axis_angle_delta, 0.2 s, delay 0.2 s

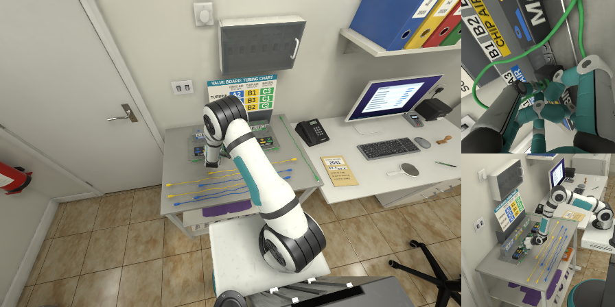R 688 152 898, 81 -8 -58, -6 97 -22, 14, tips 0 -5 145, 26 -8 108, 16 21 108, -6 12 146, 20 7 93. Base. Camera 12 174 1732, 58 -12 -81, -20 -98 0

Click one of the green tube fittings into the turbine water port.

position: 0.1 -0.2 -0.9; rotation: -0.12 0.08 0.99 9.8; gripper: 0.1; thumb: 0.0 1.2 -1.1; index: 0.0 0.0 0.0; middle: 0.0 0.0 0.0; ring: 0.8 -1.7 -1.1; little: 0.0 0.0 0.1
base: 0.0 0.0 0.0
